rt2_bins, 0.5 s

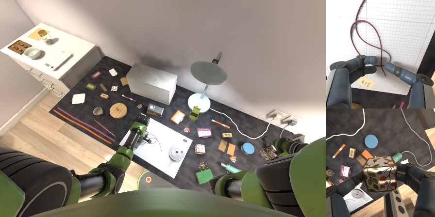R 244 -526 267, 2 -3 -100, -89 -46 0, 50, tips 0 -34 133, 12 34 134, -12 34 134. L 375 142 27, 7 -5 -100, -86 50 -9, 14, tips 0 16 129, 12 -14 131, -12 -15 131. Base. Head 0 62. Camera 96 -1 1015, 47 0 -88, 0 -100 0

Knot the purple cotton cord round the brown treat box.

0 128 128 128 128 128 128 184 128 128 128 128 128 128 128 128 128 126 129 112 129 127 134 250 128 123 128 128 133 128 128 133 128 128 128 128 128 128
